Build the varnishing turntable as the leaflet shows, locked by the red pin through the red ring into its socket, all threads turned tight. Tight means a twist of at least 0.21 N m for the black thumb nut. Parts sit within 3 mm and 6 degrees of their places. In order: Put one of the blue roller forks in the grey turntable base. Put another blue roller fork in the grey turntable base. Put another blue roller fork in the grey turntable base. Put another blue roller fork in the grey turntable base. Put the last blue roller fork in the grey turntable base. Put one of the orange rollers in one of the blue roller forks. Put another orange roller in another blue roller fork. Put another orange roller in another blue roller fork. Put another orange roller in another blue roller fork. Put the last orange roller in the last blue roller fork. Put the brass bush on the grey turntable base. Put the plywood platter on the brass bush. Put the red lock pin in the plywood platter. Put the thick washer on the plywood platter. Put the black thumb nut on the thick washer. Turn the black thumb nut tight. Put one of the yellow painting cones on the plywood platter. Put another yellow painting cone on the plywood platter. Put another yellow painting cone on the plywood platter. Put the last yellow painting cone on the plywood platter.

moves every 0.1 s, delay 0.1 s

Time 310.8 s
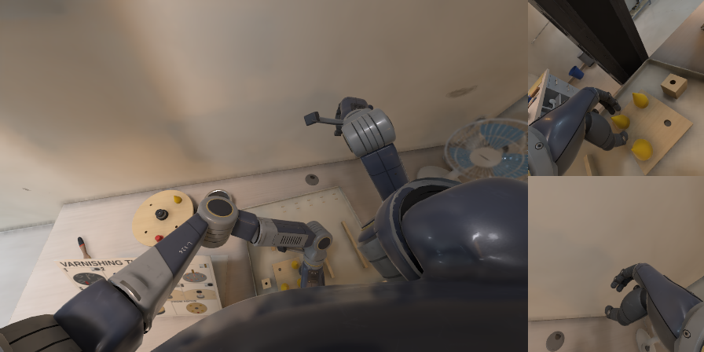C557 R558593356513591540527458587036t515521624i523572625m507572625r490540566l478539559e594612286 L536688256500600500505500600040t515481624i524426625m506426625r490460566l478461559e473603283 E483557

L499504499500500500500t500496500i500504500m500504500
L499501499t500496500i500504500m500504500
Lt500496500i500504500m500504500
Lt500495500i500504500m500504500
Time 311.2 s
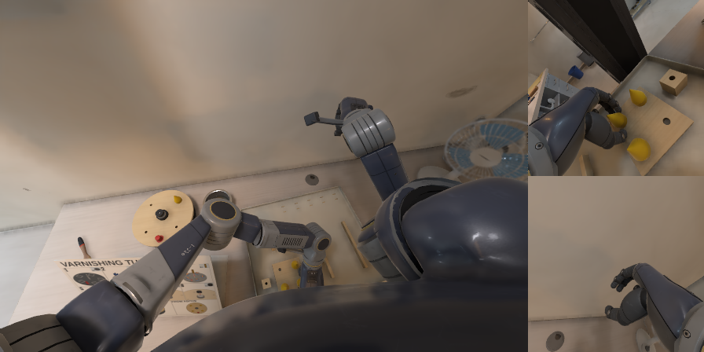C557 R558593356513591540527458587036t515521624i523572625m507572625r490540566l478539559e593612286 L536690256500600500504500600032t515478625i524432625m506431625r490460566l478461559e474603283 E483557

Lt500495500i500502500m500504500
Lt500494500i500499500m500504501
Lt500494500m500499500
L499499499t500493500
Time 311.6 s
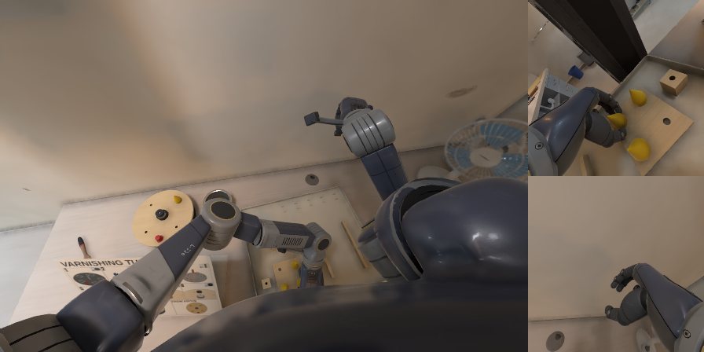C557 R558593356513591540527458587036t515521624i523572625m507572625r490540566l478539559e593612286 L536690256500600500504500600026t515475625i524432625m506434626r490460566l478461559e474603283 E483557

L499491499t500494499i500503500m500504499
L499481499t501488496i499508498m499510497r500500498l501500498
L499468499t502480493i498512497m499514495r500500497
L496459500500498500500t502477492i498511497r500500497l501500497e486484517
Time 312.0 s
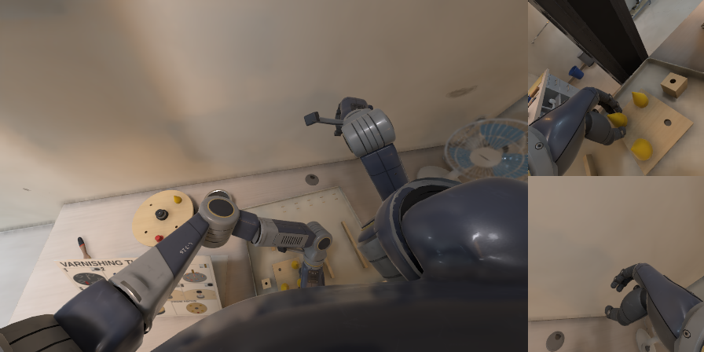C557 R558593356513591540527458587036t515521624i523572625m507572625r490540566l478539559e593612286 L535682256500600500505500600022t515472624i524434625m506435625r490460564l479461558e471601286 E483557

L484453506500493500500r500500497e470481523
L470452513501488500500i499511497r500500497l501500498e451481524
L456460519502482500500m500512496r500500497l500500498e434485518
L446471523502478501500r500500497l500500498e423488508
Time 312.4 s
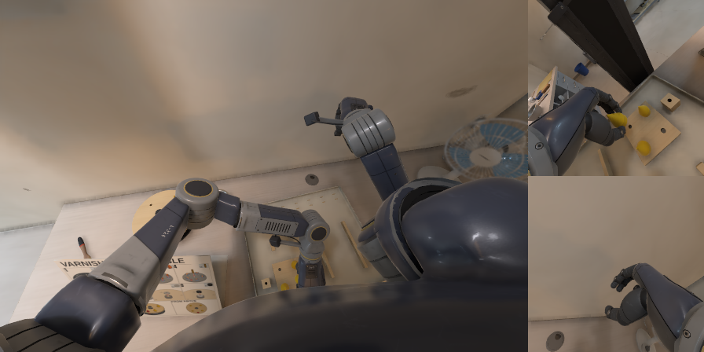C557 R558593356513591540527458587036t515521624i523572625m507572625r490540566l478539559e593612285 L526665260501600502491498600022t515471624i524434625m506435625r490460561l479460555e450593295 E483557

L442480524502476501500e420490497
L441485525502475501500m500512495r500499497l500499498e421488487
L441490525502475502500e424488477
L440493526501475502500e430487469
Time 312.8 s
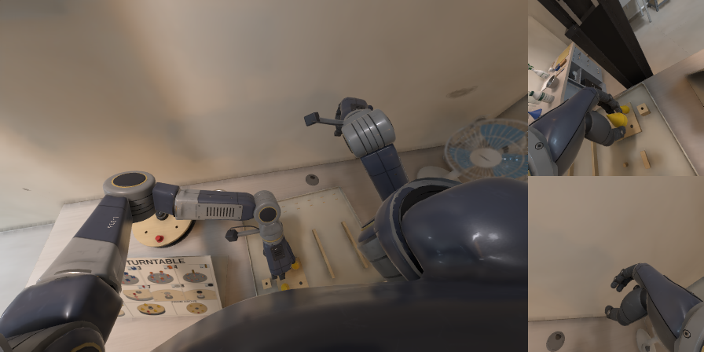C557 R558593356513591540527458587036t515521624i523572625m507572625r490540566l478539559e594612285 L502656272499600505456495590022t515471624i524434625m506435625r490460558l479460553e416588290 E483557

L440496527501475502500r500499499l500499499e436487462
L440498527502475502500e444487457
L440499527502475503500e452487454
L440501526501475503500r499499499l500499499e461488454
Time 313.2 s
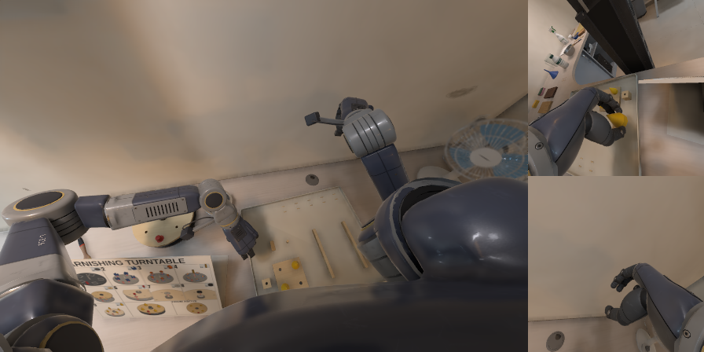C557 R558593356513591540527458587036t515521624i523572625m507572625r490540566l478539559e594612285 L476655284494600506426492567022t515471624i524434625m506435625r490459557l478459552e390582271 E483557

L440502527501475503500e469489456
L440503527501475503500e476492459
L440504528501475503500e482494463
L441505527501475503500e488497469
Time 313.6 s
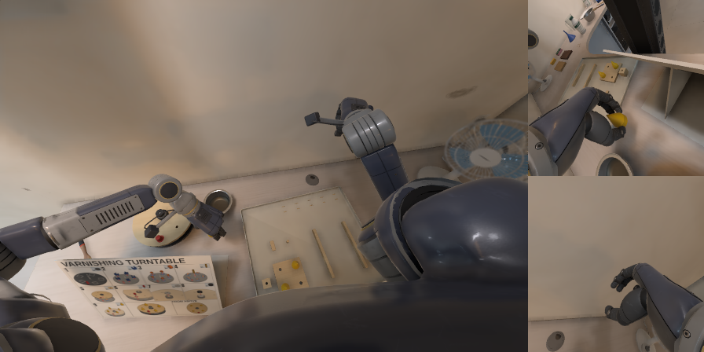C557 R558593356513591540527458587036t515521624i523572625m507572625r490540566l478539559e594612285 L446656298488599503405488529022t515471624i524434625m506435625r490458556l478458551e379579253 E483557

L441506527501475503500e492497476
L441507527501475503500e495499482
L441508528501475503500e497500489
L442509528500475503500e499501494
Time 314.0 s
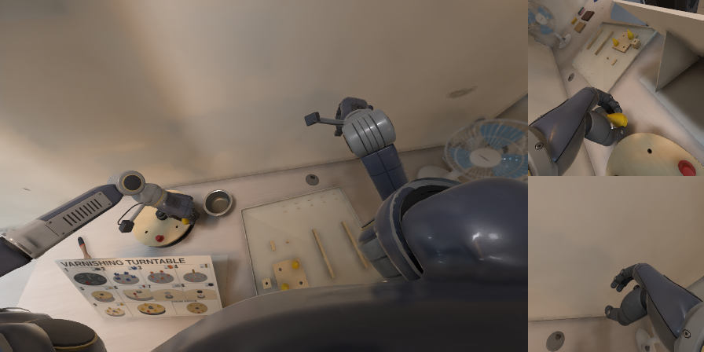C557 R558593356513591540527458587036t515521624i523572625m507572625r490540566l478539559e594612285 L423659308484599500401484497022t515471624i524434625m506435625r490458556l478458551e377579244 E483557

L441510527499475503500e502505502
L442511527499475503500e504507506
L443513527500476503500e505507512
L445514526500477503500e507507518
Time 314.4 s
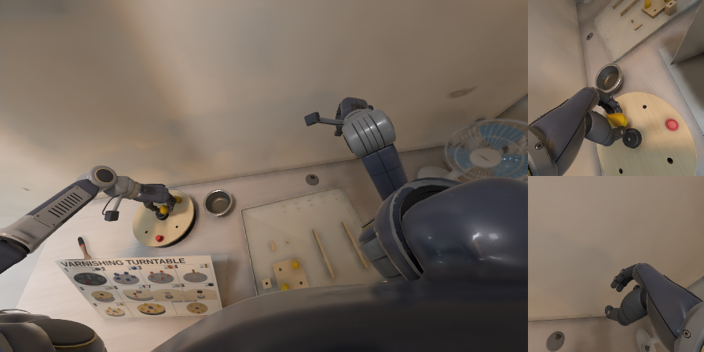C557 R558593356513591540527458587036t515521624i523572625m507572625r490540566l478539559e594612285 L397664320482598491410480460022t515471624i524434625m506435625r490458556l478458551e378581247 E483557

L452515522500480502500e509509521
L463517518499484502500
L478518511500490502500
L492516504
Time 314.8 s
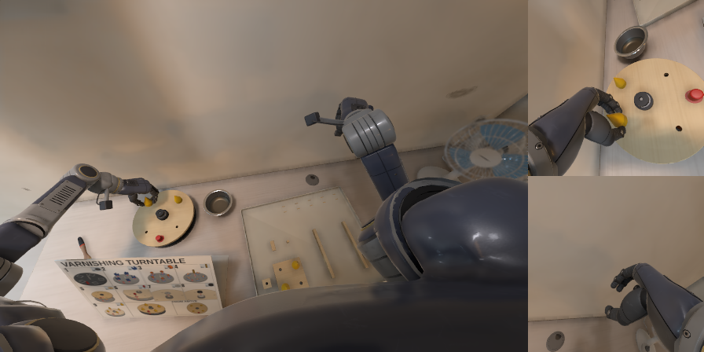C557 R559593356513591540527458587036t515521624i523572625m507572625r490540566l478539559e594612285 L378671329483597485425478438022t515471624i524434625m506435625r490458556l478458551e383585255 E483557

L499509500500499501500
L501502500
hold
hold
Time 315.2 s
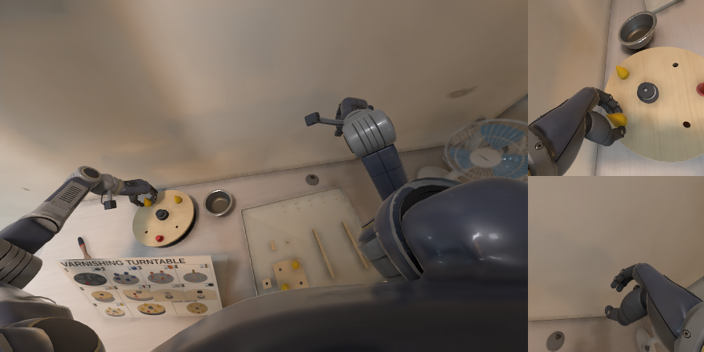C557 R559593356513591540527458587036t515521624i523572625m507572625r490540566l478539559e594612285 L377674330483597485427477436022t515471624i524434625m506435625r490458556l478458551e384587256 E483557

hold
hold
hold
L502499499
Lt500478493r500499500
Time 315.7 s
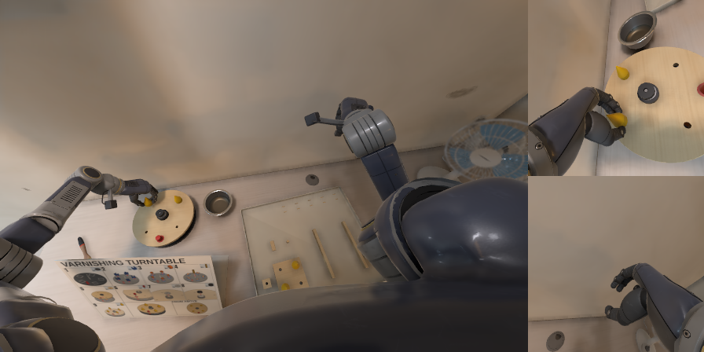C557 R559593356513591540527458587036t515521624i523572625m507572625r490540566l478539559e594612285 L377674330483597485427477436022t515471624i524434625m506435625r490458556l478458551e384587256 E483557

hold
hold
L500501500503500500500
L499504500505501499500
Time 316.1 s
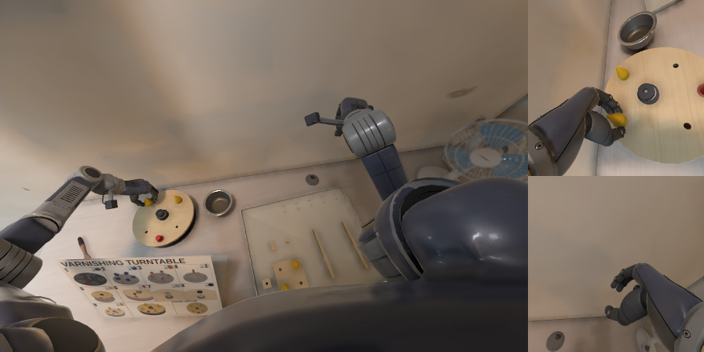C557 R559593356513591540527458587036t515521624i523572625m507572625r490540566l478539559e594612285 L377675330483598486427478436022t514471624i524434625m506435625r490457556l478458551e383587255 E483557

L500504500
L500503500
L501502500501500500500
L502501500502500498500
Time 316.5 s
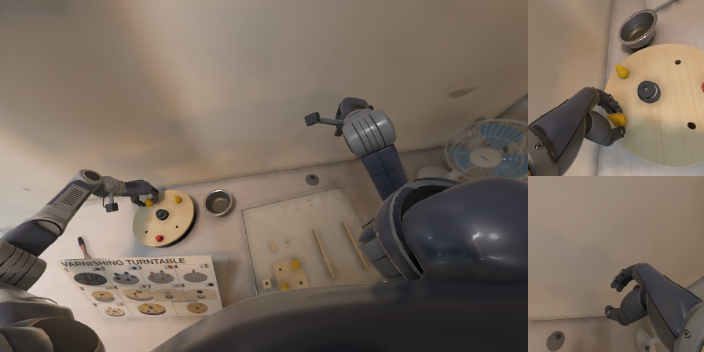C557 R559593356513591540527458587036t515521624i523572625m507572625r490540566l478539559e594612285 L377677330484598490426481436022t514471624i524434625m506435625r490457556l478458551e384589255 E483557

L500500498506500494500
L498501496509500490500
L496502494509500490500
L497503495508500491500
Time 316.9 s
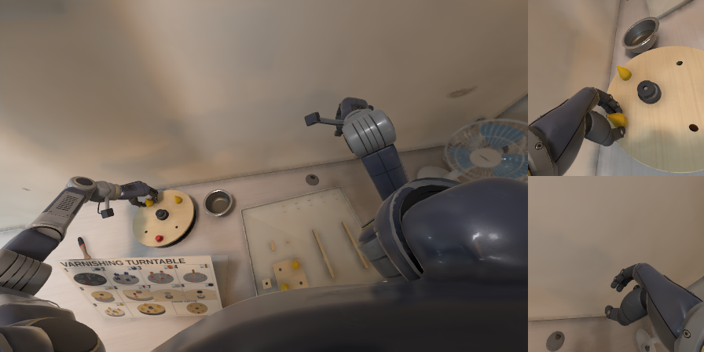C557 R559593356513591540527458587036t515521624i523572625m507572625r490540566l478539559e594612285 L376678330497600502425499434022t514471624i524434625m506435625r490457556l478458551e386594252 E483557

L497503497
L500504498501500498500
hold
Lt502478493
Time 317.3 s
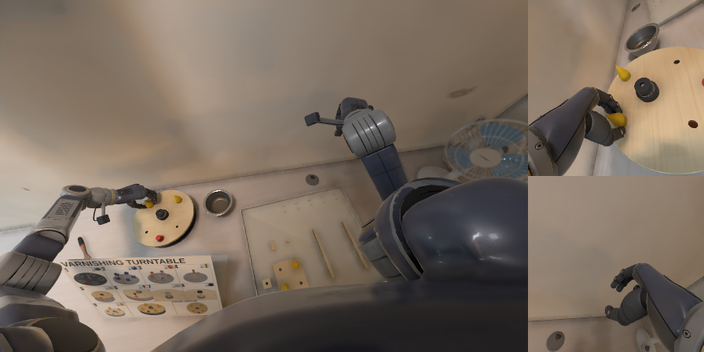C557 R558593356513591540527458587036t515521624i523572625m507572625r490540566l478539559e594612285 L376679329501600504425503434022t514471624i524434625m506435625r490457556l478458551e387596252 E483557

L500500499
hold
hold
hold
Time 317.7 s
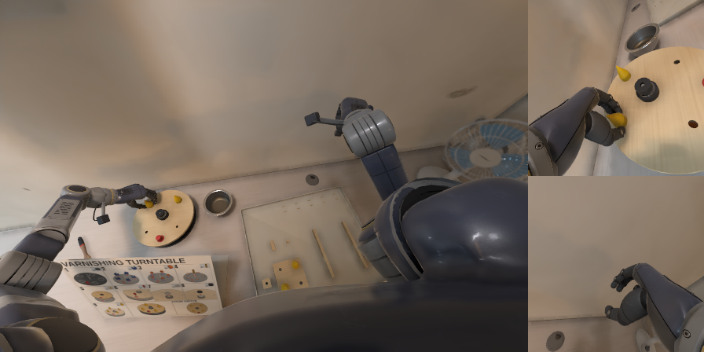C557 R558593356513591540527458587036t515521624i523572625m507572625r490540566l478539559e594612285 L376679329501600504425503434022t515471624i524434625m506435625r490457556l478458551e387596253 E483557

hold
hold
hold
hold
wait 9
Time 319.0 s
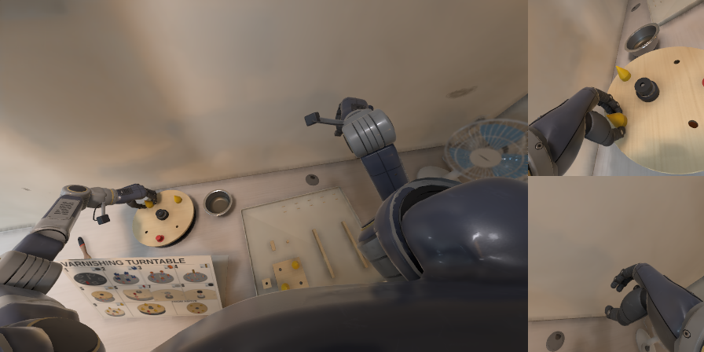C557 R558593356513591540527458587036t515521624i523572625m507572625r490540566l478539559e594612285 L376679329500600504425503434022t515471624i524434625m506435625r490457556l478458551e387596253 E483557

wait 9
Lt503478492i498511496
hold
hold
Lt502481494i498510497m500510496
Lt501488497i499506499m500506498
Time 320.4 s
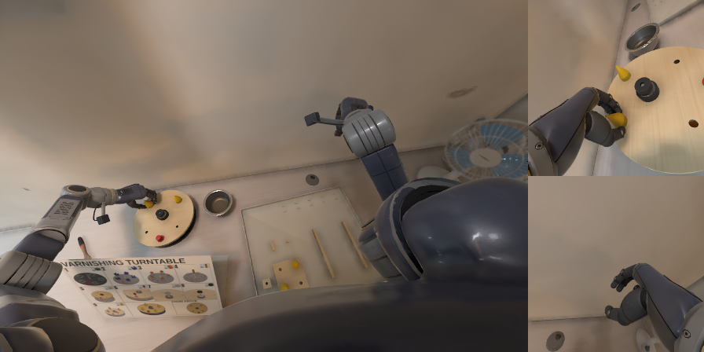C557 R558593356513591540527458587036t515521624i523572625m507572625r490540566l478539559e594612285 L376679329500600504425503434022t515472624i524434625m506435625r490457556l478458551e387596253 E483557

Lt500496499i500502499m500502499
Lt500501500i500499500m500499500
Lt500502500i500498500m500498500
Lt500503500i500497500m500497500
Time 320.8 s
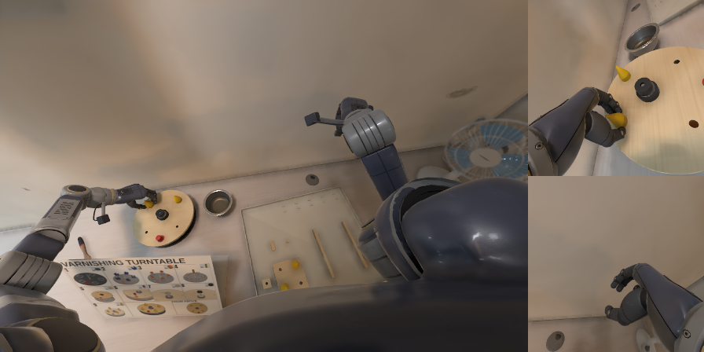C557 R558593356513591540527458587036t515521624i523572625m507572625r490540566l478539559e594612285 L376679329500600504425503434026t515473624i524432625m507433626r490457556l478458551e387596253 E483557

Lt500504500i500496500m500496500
Lt500514500i500488500m500488500r500502504l501502503
Lt500520500i500486501m500485500r500501504l501503504
Lt501520499i500491500r500502507l500501503
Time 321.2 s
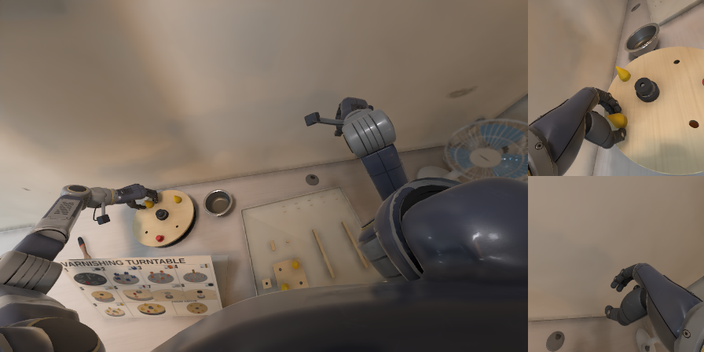C557 R558593356513591540527458587036t515521624i523572625m507572625r490540566l478539559e594612285 L376679329501600504425503434049t515485624i524420625m507421626r490459559l478460554e387596253 E483557

Lt501514499l500500502
Lm500499500r500501505l500500502
Lr500500502
Lt499499501r500500502l500500502
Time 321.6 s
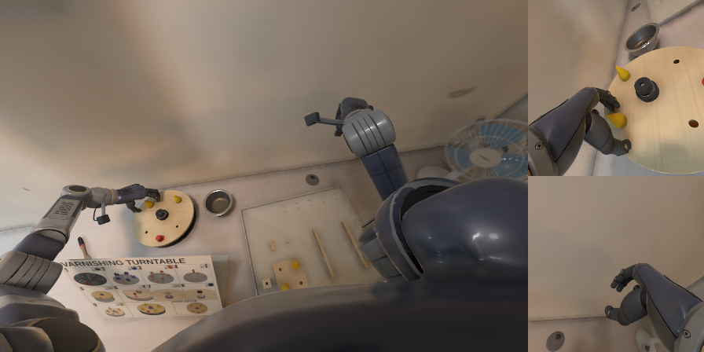C557 R559593356513591540527458587036t515521624i523572625m507572625r490540566l478539559e594612285 L376679329501600504425503434066t516498623i524417625m507416626r490460565l478460556e387596253 E483557

Lt499496501
Lt499493501l500500502
Lt500493500
Lt501493500l501500501
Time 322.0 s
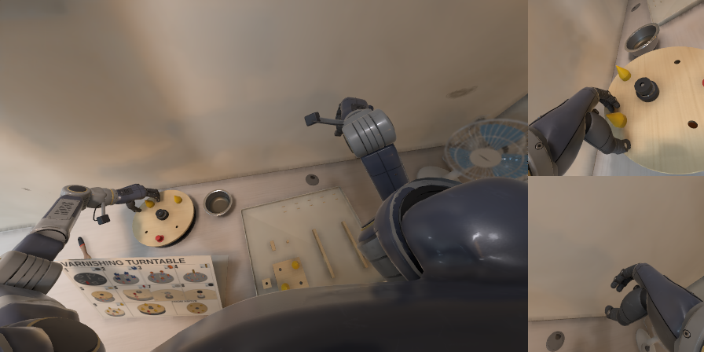C557 R558593356513591540527458587036t515521624i523572625m507572625r490540566l478539559e594612285 L376679329500600504425503434062t514494624i524417625m507416626r490460566l478460558e387596253 E483557

hold
Lt501496500l501501501
Lt501496500
L501499499
L501497499
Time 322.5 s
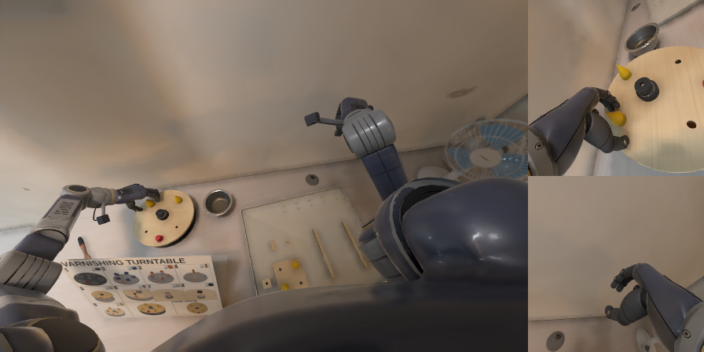C557 R558593356513591540527458587036t515521624i523572625m507572625r490540566l478539559e594612285 L376679329500600504425503434056t515488624i524417625m507416626r490460566l479461560e387596253 E483557

L501495499t500500501
L500488499t500502500e494493495
L501480499e491489491
L505470497500502500500t500502500e488486486
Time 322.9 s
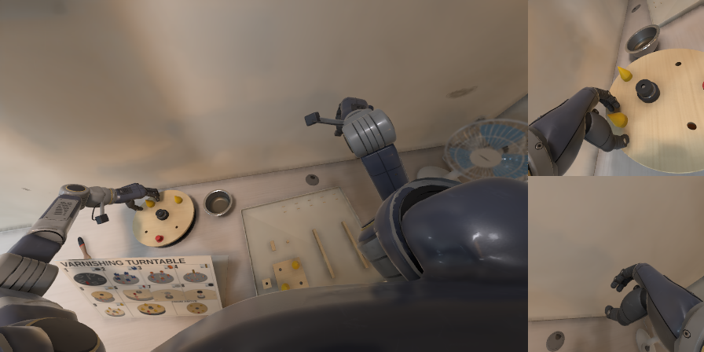C557 R559593356513591540527458587036t515521624i523572625m507572625r490540566l478539559e594612285 L376674329500600504425503434057t515489624i524417625m507416626r490460566l479461560e384593250 E483557

L513463495500505500500e487483483
L529467489500512500500e489485482
L545476482500519500500e492490484
L554485479500523500500e496495489
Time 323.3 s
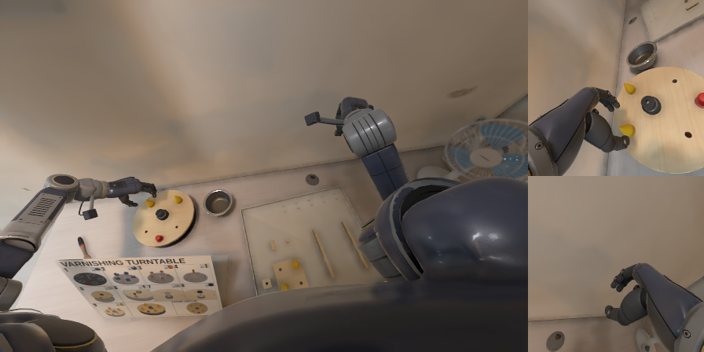C557 R559593356513591540527458587036t515521624i523572625m507572625r490540566l478539559e594612285 L385662326500600504417503445058t515490625i524417625m507417626r490460566l479461560e379587241 E483557

L556492479499524500500e498497496
L556496479499524499500e500499502
L556499479499524499500e501500505
L556501479500524500500e502501509
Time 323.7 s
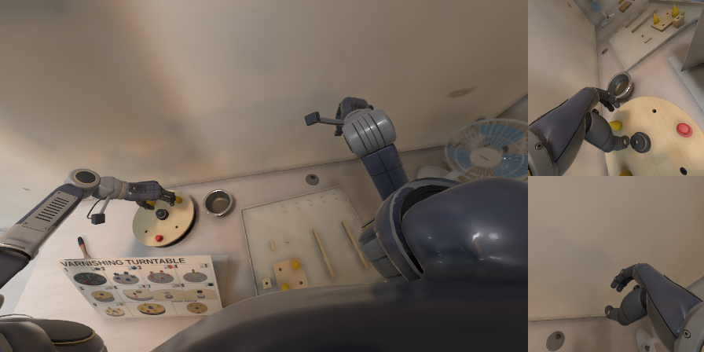C557 R558593356513591540527458587036t515521624i523572625m507572625r490540566l478539559e594612285 L409659317502600503403502477058t515490625i524417625m507417626r490460566l479461560e379586241 E483557

L556502478500524500500e504503513
L556503478499524500500e505502518
L556504479499524500500e507503523
L556505479500523500500e510505527
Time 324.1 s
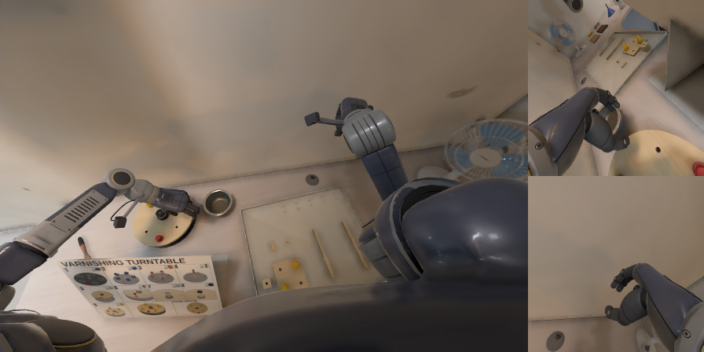C557 R558593356513591540527458587036t515521624i523572625m507572625r490540566l478539559e594612285 L433660308501600502401501514058t515490625i524417625m507417626r490460566l479461560e381587248 E483557

L556505479500523500500e514507530
L556506479500524500500e518507535
L555506478499524500500e522507538
L555507478500523500500e528509539
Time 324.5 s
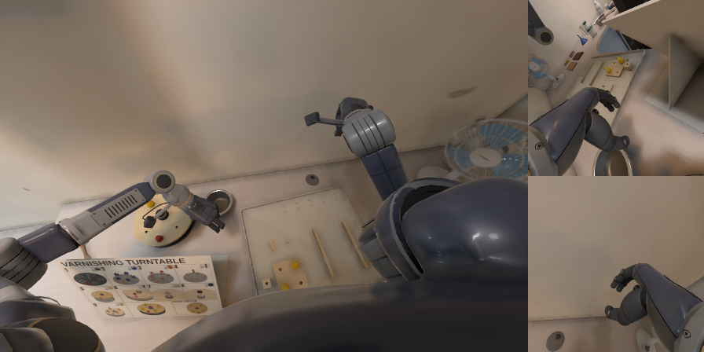C557 R558593356513591540527458587036t515521624i523572625m507572625r490540566l478539559e594612285 L458663299502600501412501548058t515490625i524417625m507417626r490460566l479461560e388590263 E483557

L555507479500523500500e534509540
L556508479500524500500e540509541
L555508479500524500500e546509539
L555508479500523500500e552509535
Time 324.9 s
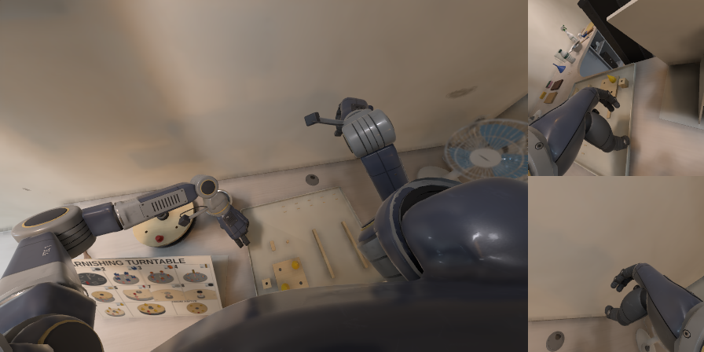C557 R558593356513591540527458587036t515521624i523572625m507572625r490540566l478539559e594612285 L482666290501600500435501576058t515490625i524417625m507417626r490460566l479461560e405593280 E483557

L555509478500523500500e558508531
L555509478501523499500e564507526
L555509478501523499500e568505520
L553509479501523500500e571503513
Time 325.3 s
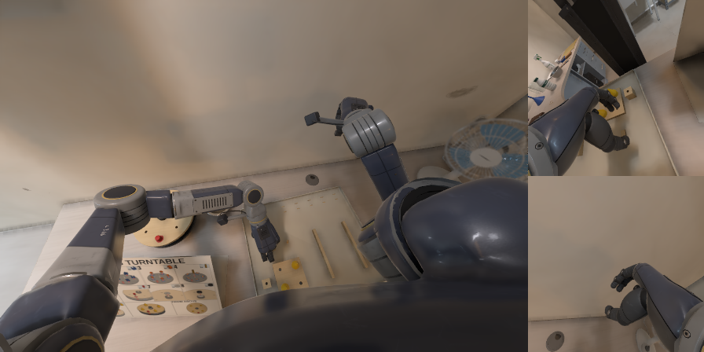C557 R558593356513591540527458587036t515521624i523572625m507572625r490540566l478539559e594612285 L506670281501600500465500594058t515490625i524417625m507417626r490460566l479461560e433596292 E483557

L550509480500522500500e571501505
L543508482500519499500e562499498
L535506485501515499500
L525504489501511499500
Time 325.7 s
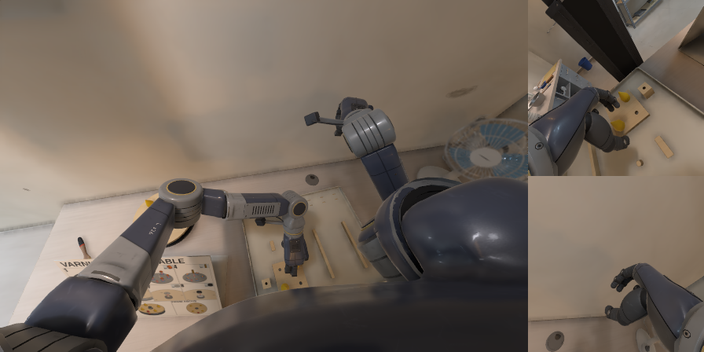C557 R558593356513591540527458587036t515521624i523572625m507572625r490540566l478539559e593612285 L526674273500600499495501600058t515490625i524417625m507417626r490460566l479461560e460597292 E483557

L516503493500507499500
L507501496
L502500498501501500500
hold
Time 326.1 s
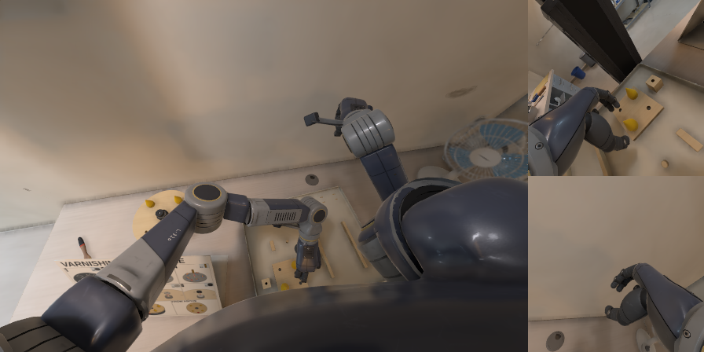C557 R558593356513591540527458587036t515521624i523572625m507572625r490540566l478539559e593612285 L532676271500600500504500600058t515490625i524417625m507417626r490460566l479461560e467597290 E483557

hold
hold
hold
L498500499
L497500499
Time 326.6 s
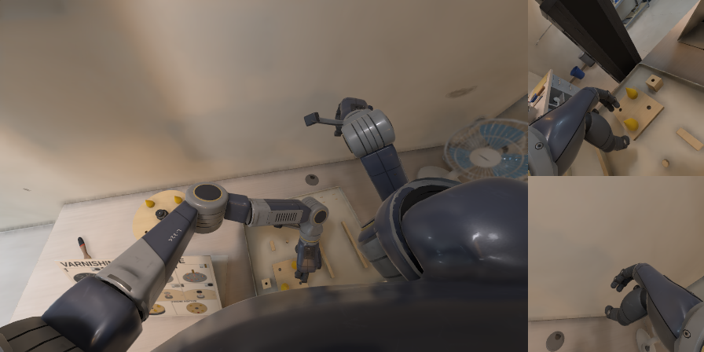C557 R558593356513591540527458587036t515521624i523572625m507572625r490540566l478539559e593612285 L532676271500600500504500600058t515490625i524417625m507417626r490460566l479461560e467596290 E483557

hold
hold
hold
L500507498t500495500i500505501m500505500
L499515499
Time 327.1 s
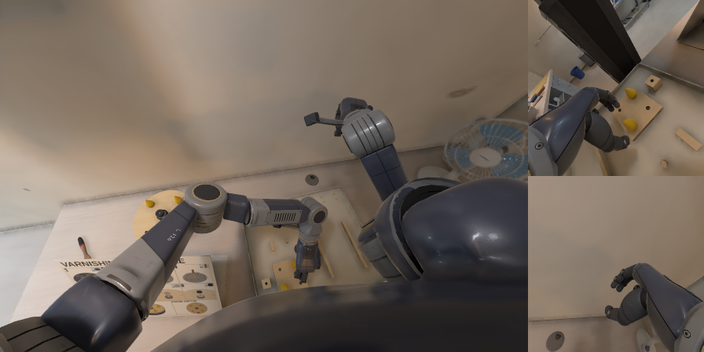C557 R558593356513591540527458587036t515521624i523572625m507572625r490540566l478539559e593612285 L532676271500600500504500600058t515490625i524417625m507417626r490460566l479461560e467597290 E483557

L499520499i500505500m500505500
L499521499t500496500i500506500m500506500
L500520498t500496500i500506500m500506500
L500518499t500496500i500506500m500506500e509505494
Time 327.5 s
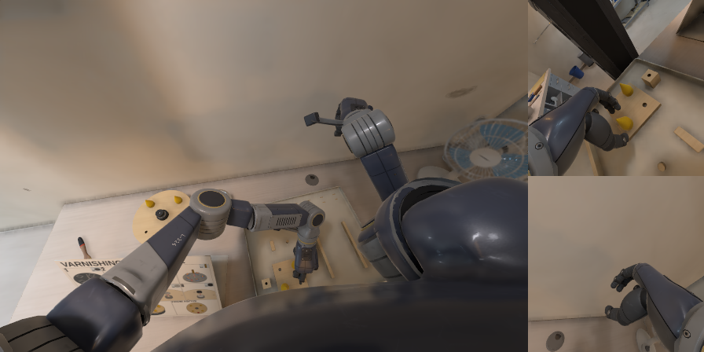C557 R558593356513591540527458587036t515521624i523572625m507572625r490540566l478539559e593612285 L531685271500600500504500600044t515484625i524425626m507425626r490460566l479461560e470601286 E483557

L499514499t500496500i500507500m500506500e507503496
L499509499t500495500i500507500m500506500
L499504499t500495500i500507500m500506500
Lt500495500i499507500m500506500
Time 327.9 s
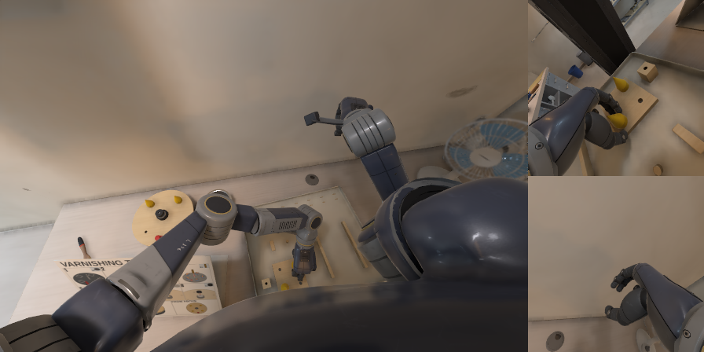C557 R558593356513591540527458587036t515521624i523572625m507572625r490540566l478539559e593612286 L531690271500600500504500600031t515479625i524434626m507432626r490460566l479461560e472602285 E483557

Lt500495500m500506500
Lt500495500i499502499m500501499
Lt500495499i499506498m500503498
Lt501487496i499510497m499508497r500499498l500500498
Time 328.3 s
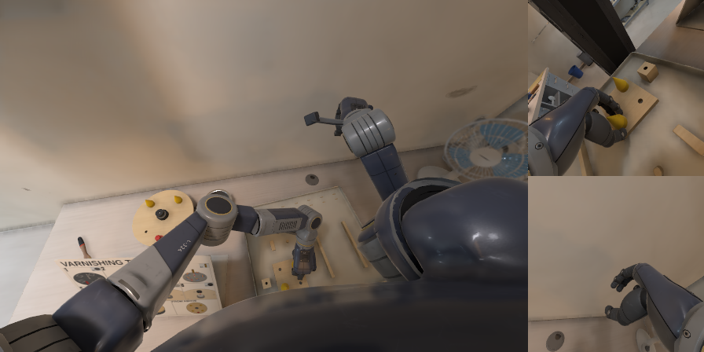C557 R558593356513591540527458587036t515521624i523572625m507572625r490540566l478539559e593612286 L532690271500600500504500600025t515475625i524436626m507435626r490460566l479461560e472602285 E483557

Lt501479494i498514496m499512496r500500497
L499499500t502477493i498515495m499513495r500500497l501500497
L500489500r500500497
L500477500t502478493r500500497l501499497
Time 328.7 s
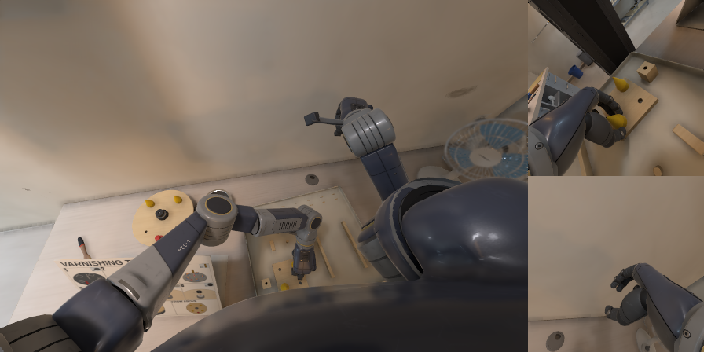C557 R558593356513591540527458587036t515521624i523572625m507572625r490540566l478539559e593612286 L532688271500600500504500600022t515474624i525437626m506437625r490460563l479461556e471601286 E483557

L499462500r500500497
L498451499i497513496m500511495r500500497l500500498e484480518
L493441500500498500500r500499497l500500498e479473522
L486434501500496500500e471472522
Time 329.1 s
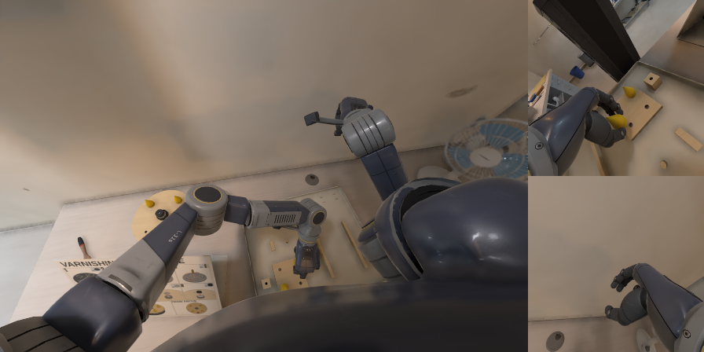C557 R558593356513591540527458587036t515521624i523572625m507572625r490540566l478539559e593612285 L531672271501600501504499600022t515474624i524438626m506437625r490460560l479460554e463593293 E483557

L474434503501494500500e459475519
L462439506501492501500r500499498l500499499e449477514
L451447508501489501500e440478508
L445454509502486501500e433480500
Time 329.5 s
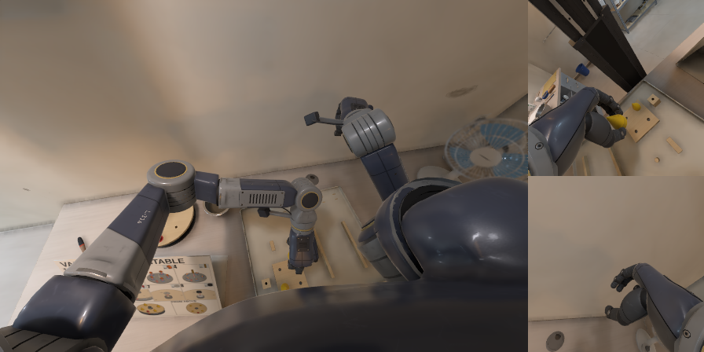C557 R558593356513591540527458587036t515521624i523572625m507572625r490540566l478539559e593612285 L518644274501600503494497600022t515474624i524438626m506437625r490459557l479459552e441582300 E483557

L440461510502485501500r499499499l500499499e427483490
L436466510502485501500e426484480
L433473511502484501500e427484470
L432478512502483501500e430485460
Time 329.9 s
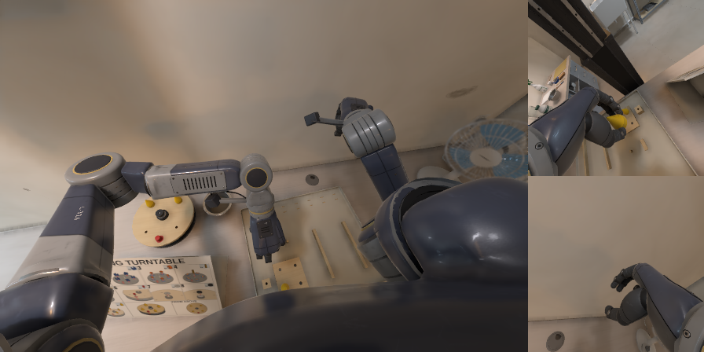C557 R558593356513591540527458587036t515521624i523572625m507572625r490540566l478539559e594612285 L492628279499600507472493596022t515474624i524438626m506437625r490458556l478458551e409575291 E483557

L431483512502483502500e435486451
L430488512502483502500e442488443
L429493513502483502500e451493438
L429496513502482502500e462494438
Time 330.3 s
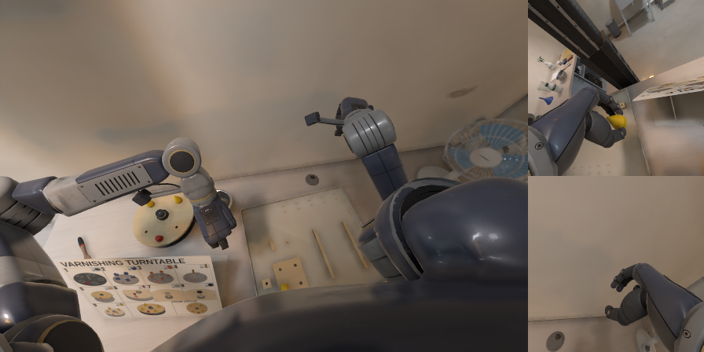C557 R558593356513591540527458587036t515521624i523572625m507572625r490540566l478539559e594612285 L462622284495599509448490585022t515474624i524438626m506437625r490458556l478458551e384570267 E483557

L429500513503482503500e471493440
L429505514503483503500e480495446
L429511514502483503500e488499455
L430516513502483503500e493501463
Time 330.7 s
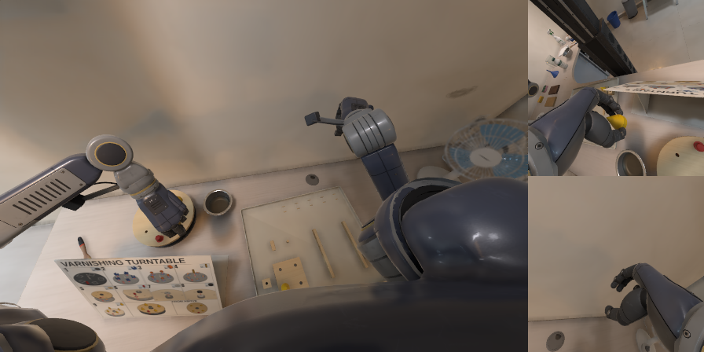C557 R558593356513591540527458587036t515521624i523572625m507572625r490540566l478539559e594612285 L431623291489599511428485568022t515474624i524438626m506437625r490458556l478458551e374569243 E483557

L432522513502483503500e497505473
L435528513502484503500e499508480
L439537512502485503500e501512489
L445545511501487503500e503517498
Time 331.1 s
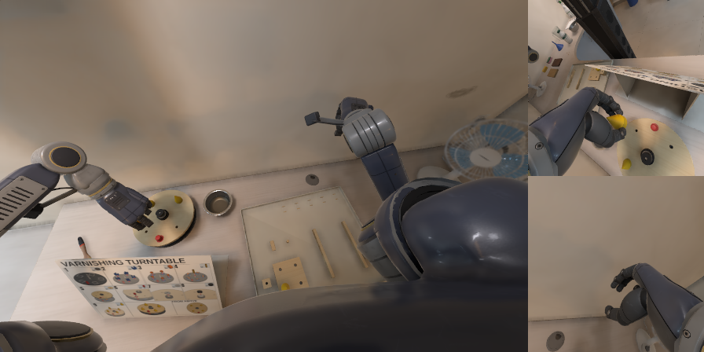C557 R558593356513591540527458587036t515521624i523572625m507572625r490540566l478539559e594612286 L399636297483598509413480546022t515474624i524438626m506437625r490458556l478458551e374572234 E483557

L455554509501489502500e506524505
L465561507501492502500e508527509
L479561504501495502500e509526512
L491555502e510525512
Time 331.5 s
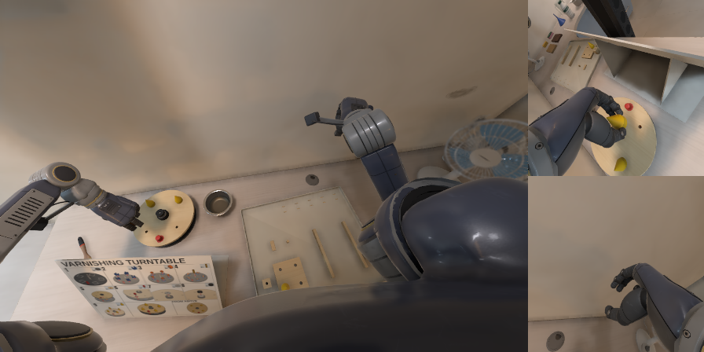C557 R559593356513591540527458587036t515521624i523572625m507572625r490540566l478539559e594612285 L384657299480598507409479534022t515474624i524438626m506437625r490458556l478458551e377582237 E483557

L498543500501499501500e509521510
L501530499
L501514499
L501504499
